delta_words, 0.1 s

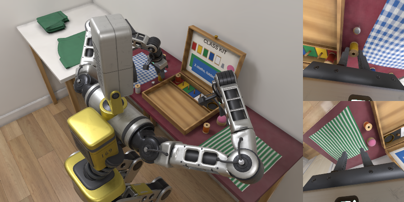R 269 772 678, 19 98 7, -34 0 94, 40. L 25 892 1101, 17 98 13, -60 0 80, 27. Base. Camera 934, -2 70 71, 100 3 0

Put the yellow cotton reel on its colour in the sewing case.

R right 0 L right 3 up 21 near 1 tipaway 0 close 4 B500500500
